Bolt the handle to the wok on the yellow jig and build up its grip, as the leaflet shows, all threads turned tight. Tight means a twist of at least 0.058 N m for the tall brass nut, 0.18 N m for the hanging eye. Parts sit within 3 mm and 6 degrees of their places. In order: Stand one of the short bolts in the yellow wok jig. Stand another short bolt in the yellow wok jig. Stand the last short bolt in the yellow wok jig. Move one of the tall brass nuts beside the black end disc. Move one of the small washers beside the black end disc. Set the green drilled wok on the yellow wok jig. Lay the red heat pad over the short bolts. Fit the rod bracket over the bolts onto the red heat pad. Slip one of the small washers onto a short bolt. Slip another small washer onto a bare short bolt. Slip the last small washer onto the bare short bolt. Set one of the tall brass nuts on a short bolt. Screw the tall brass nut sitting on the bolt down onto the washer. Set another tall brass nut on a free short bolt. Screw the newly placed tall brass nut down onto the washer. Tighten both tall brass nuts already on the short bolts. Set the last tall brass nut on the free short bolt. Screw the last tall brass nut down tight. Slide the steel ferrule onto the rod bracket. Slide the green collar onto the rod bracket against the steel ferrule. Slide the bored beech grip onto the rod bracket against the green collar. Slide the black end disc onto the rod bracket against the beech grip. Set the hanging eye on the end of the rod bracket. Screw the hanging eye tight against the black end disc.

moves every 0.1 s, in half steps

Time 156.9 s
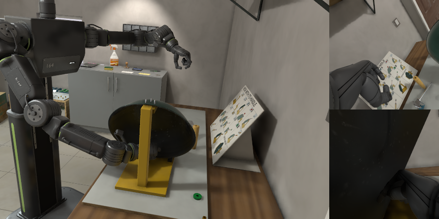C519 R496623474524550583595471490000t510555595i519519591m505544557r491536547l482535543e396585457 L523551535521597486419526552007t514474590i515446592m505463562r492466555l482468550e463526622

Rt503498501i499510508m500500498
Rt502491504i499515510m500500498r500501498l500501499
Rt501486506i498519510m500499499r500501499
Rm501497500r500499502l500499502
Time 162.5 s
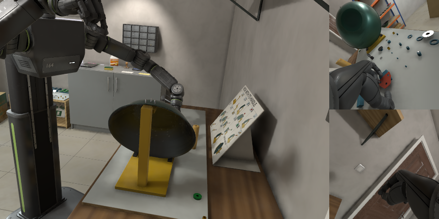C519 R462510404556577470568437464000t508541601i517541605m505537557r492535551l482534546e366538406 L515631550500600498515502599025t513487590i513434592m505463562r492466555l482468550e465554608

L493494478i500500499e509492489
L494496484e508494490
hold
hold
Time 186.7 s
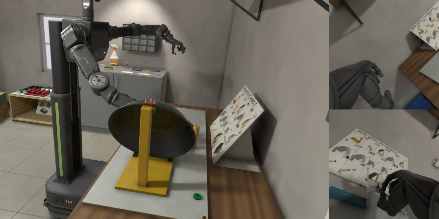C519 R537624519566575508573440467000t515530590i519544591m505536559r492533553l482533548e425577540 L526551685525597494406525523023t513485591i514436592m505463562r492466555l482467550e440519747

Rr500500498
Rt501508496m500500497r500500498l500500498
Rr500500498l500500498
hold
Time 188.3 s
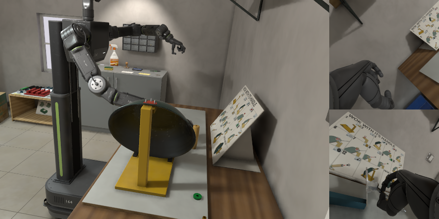C519 R537624518557582499572449454000t515529590i517544592m505538553r492536547l482535543e424581544 L526551685525597494406525523023t513485591i514436592m505463562r492466555l482467550e440519747

Rt502507497
Rt500503499i502497498
Rt499500500i504500500
Rt499499499i504501500
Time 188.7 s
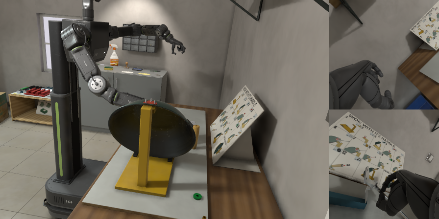C519 R537624518557582499572449454000t516528591i519544592m505538552r492536547l482535543e424581544 L526551685525597494406525523023t513485591i514436592m505463562r492466555l482467550e440519747

Rt499498499i502502500
Rt499497500i501503500
Rt499497500i500507500m500499503r500500501l500499502
Rt500499500i498506500m500499506r500500503l501498502
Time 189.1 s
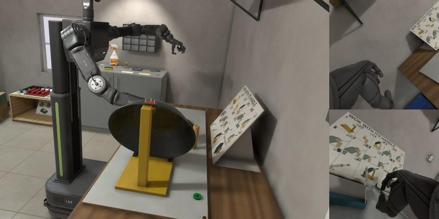C519 R537624518557582499572449454005t515526590i520549592m505537554r492536548l482534544e424581544 L526551685525597494406525523023t513485591i514436592m505463562r492466555l482467550e440519747

Rt500501500i497504500m500498506r500499503l500498504
Ri497502500m500499506r500498505l500499503
Ri497500499m500500504r500499504
Rr500500503l500500501
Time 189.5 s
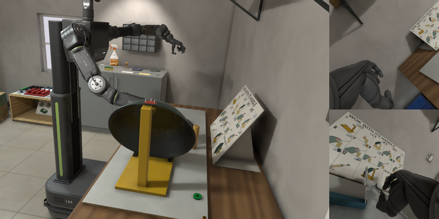C519 R537624518557582499572449454005t515527590i516552592m505536561r492534553l482533547e424581544 L526551685525597494406525523023t513485591i514436592m505463562r492466555l482467550e440519747

Ri498500500m500500502r500500502l501500501
Rm500500501r500500502l501500501
Rl500500501
Rl500500502
hold
R498500501
R501504504
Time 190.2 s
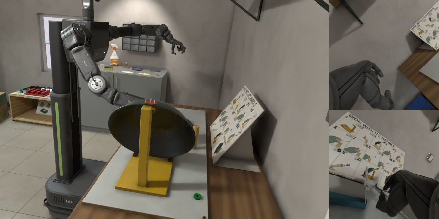C519 R537624518557582499572449454005t515527590i515552592m505536562r492534555l482533550e424581544 L526551685525597494406525523023t513485591i514436592m505463562r492466555l482467550e440519747

R502506506
hold
hold
hold
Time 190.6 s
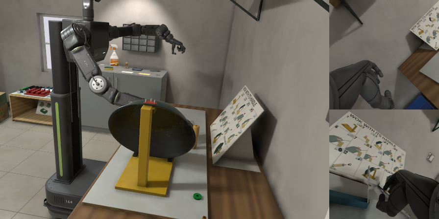C519 R537625519557582499572449454005t515527590i515552592m505536562r492534555l482533550e425581546 L526551685525597494406525523023t513485591i514436592m505463562r492466555l482467550e440519747

hold
Rt500505500i501495500
hold
Ri501495500
Rt500498500i500498500
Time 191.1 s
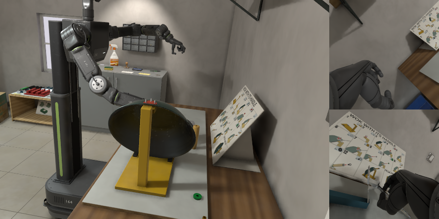C519 R537625519557582499572449454000t515530591i516548593m505536562r492534555l482533550e425581546 L526551685525597494406525523023t513485591i514436592m505463562r492466555l482467550e440519747

Rt500501499i500497498
Rt500505497i501494496m500500498r500500497l500500498
Rt501508496i502492495m500500497l501500498
Ri501493496
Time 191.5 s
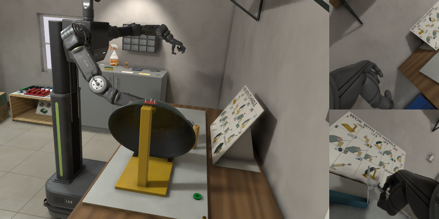C519 R537625519557582499572449454000t515531590i517546591m505536560r492534553l482533548e425581546 L526551685525597494406525523023t513485591i514436592m505463562r492466555l482467550e440519747

Rt501508496i501493496m500500497r500500498l501501498
Rr500500498
Rm500500497r500500498l500500498
Rr500500498l500500498
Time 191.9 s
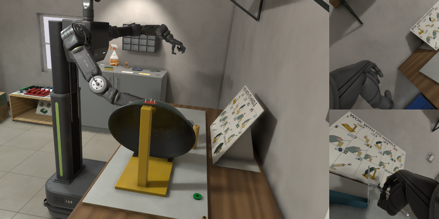C519 R537625519557582499572449454000t515531589i517546591m505536557r492534551l483533546e425581546 L526551685525597494406525523023t513485591i514436592m505463562r492466555l482467550e440519747

hold
Rm500500498r500500498l500500498
R497494499
R490480499
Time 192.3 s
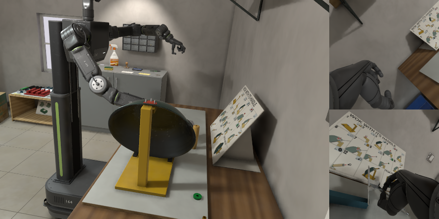C519 R537625519557582499572449454000t515531589i517546591m505536555r492534549l482533544e425581546 L526551685525597494406525523023t513485591i514436592m505463562r492466555l482467550e440519747

R481460501m500501498r500501499l500501499
R470430498498500501500e452502453
R462404494496500501500
R460388483489498502500
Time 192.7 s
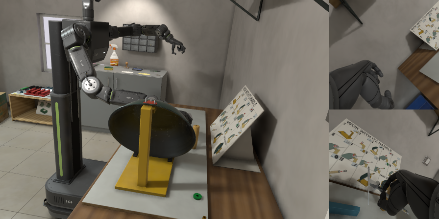C519 R533613518557582497572448454000t515531589i517546591m505537553r492535548l482534543e417582539 L526551685525597494406525523023t513485591i514436592m505463562r492466555l482467550e440519747

R464380471484498501500r499501499l500501499
R467376462479498502500
R470374458478498503500
R471374457478498503500
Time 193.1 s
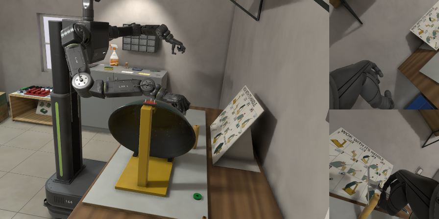C519 R527592512556582488574444461000t515531589i517546591m505537553r491536547l482535542e411577528 L526551685525597494406525523023t513485591i514436592m505463562r492466555l482467550e440519747

R471374457478498503500
R470374455478498503500e486434442
R470374455478500503500e485432445
R470376451478500503500
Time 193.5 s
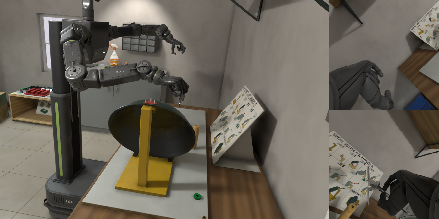C519 R523574505555581479575441468000t515531589i517546591m505537553r491536547l482535542e407566518 L526551685525597494406525523023t513485591i514436592m505463562r492466555l482467550e440519747

R467384443476500504500
R461400427473498503500
R457418411471498503500
R455440396469498504500t502507497
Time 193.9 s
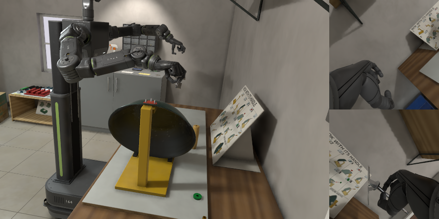C519 R517555491553577466576439480000t515531589i517546591m505537553r491536547l482535542e403555510 L526551685525597494406525523023t513485591i514436592m505463562r492466555l482467550e440519747

R452458385469500504500
R452468381469500504500
R452472381468500502500
R452474381468500502500
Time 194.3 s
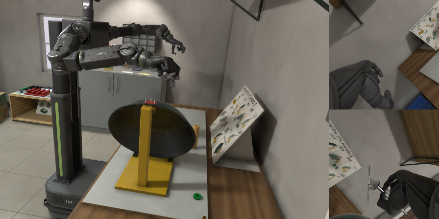C519 R509549470552571452578438491000t515531589i517546591m505537553r491536547l482535542e396547506 L526551685525597494406525523023t513485591i514436592m505463562r492466555l482467550e440519747

R449476380466500503500
R446476380464500504500
R448480386463498506500
R454484406466500503500
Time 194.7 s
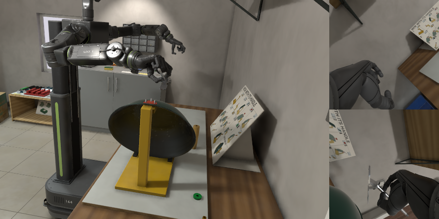C519 R501546450550561439579440505000t515531589i517546591m505537553r491536547l482535542e392539503 L526551685525597494406525523023t513485591i514436592m505463562r492466555l482467550e440519747

R464488428473500503500
R471490445478500503500
R473492453481498503500
R475492454481500503500
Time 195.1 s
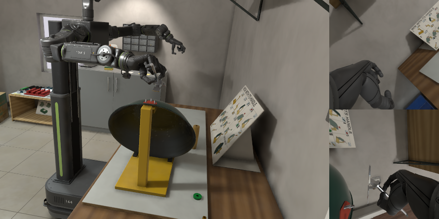C519 R497545440550554433580442512000t515531589i517546591m505537553r491536547l482535542e391535503 L526551685525597494406525523023t513485591i514436592m505463562r492466555l482467550e440519747

R475496454481500503500
R477498458482500502500e515518504 Le499500498
R481502460484498501500e520534508
R479504461484498501500e526538509
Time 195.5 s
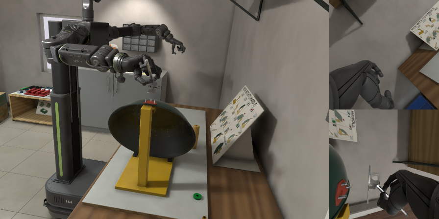C519 R493544431549547427581445519000t515531589i517546591m505537553r491536547l482535542e392536503 L526551685525597494406526523023t513485591i514436592m505463562r492466555l482467550e440519747

R482520469487498502500e525544512
R485530481
R492528491493500500500
hold
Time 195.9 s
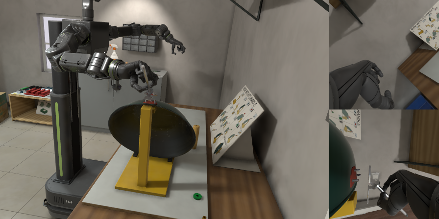C519 R491548428549544425581446522000t515531589i517546591m505537553r491536547l482535542e395543505 L526551685525597494406525523023t513485591i514436592m505463562r492466555l482467550e440519747

R496506501t502508497i500493497
hold
R497498502500500500500
hold
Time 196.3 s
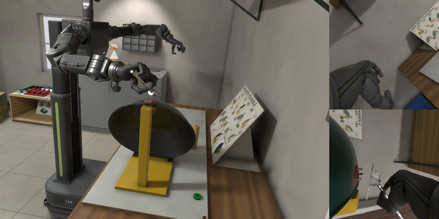C519 R491549427549543424581446522000t517532590i515547592m505537553r491536547l482535542e395544505 L526551685525597494406525523023t513485591i514436592m505463562r492466555l482467550e440519747

hold
hold
R498496504
hold
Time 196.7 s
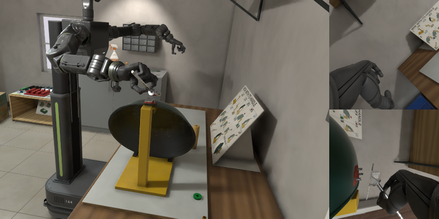C519 R491549427549543425581446522000t517532590i515547592m505537553r491536547l482535542e396544505 L526551685525597494406525523023t513485591i514436592m505463562r492466555l482467550e440519747

hold
hold
hold
hold
R496496505
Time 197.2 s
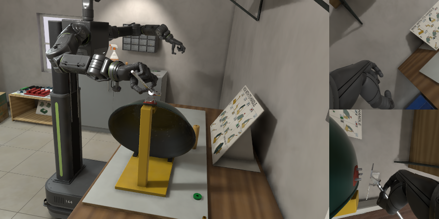C519 R491549428549543425581446522000t517532590i515547592m505537553r491536547l482535542e396544505 L526551685525597494406525523023t513485591i514436592m505463562r492466555l482467550e440519747

hold
hold
R498498504t500506497i502492495
hold
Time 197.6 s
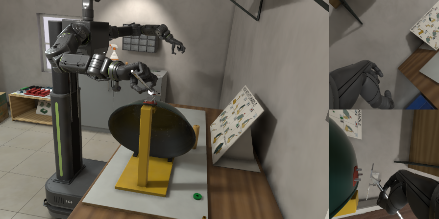C519 R490549428549543425581446522000t517532590i515547592m505537553r491536547l482535542e395544505 L526551685525597494406525523023t513485591i514436592m505463562r492466555l482467550e440519747

hold
hold
R497498502497496502500
R497500502493492504500
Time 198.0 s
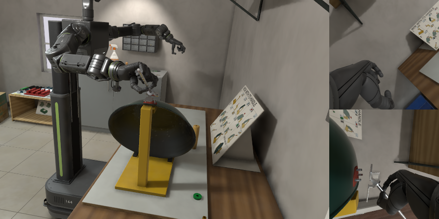C519 R491549428549543425581447523000t517532590i517547592m505537553r491536547l482535542e395544505 L526551685525597494406525523023t513485591i514436592m505463562r492466555l482467550e440519747

R497500502492488506500
R499502503490488507500
R499502503488488508500
R499500503488488508500
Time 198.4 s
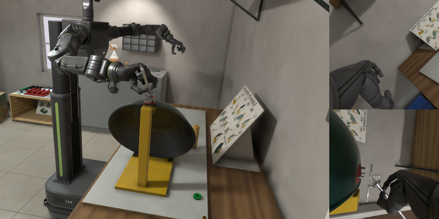C519 R491550428553541426582452531000t517532590i517547592m505537553r491536547l482535542e398545506 L526551685525597494406525523023t513485591i514436592m505463562r492466555l482467550e440519747

R497500502488486508500
R498500504488486508500
R498500504490488507500
R498500504492490506500
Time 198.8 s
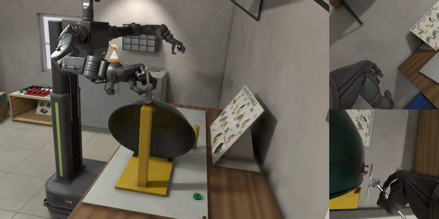C519 R491550428556539427581457540000t517532590i517547592m505537553r491536547l482535542e401545506 L526551685525597494406525523023t513485591i514436592m505463562r492466555l482467550e440519747

hold
R498498504497496502500
hold
hold
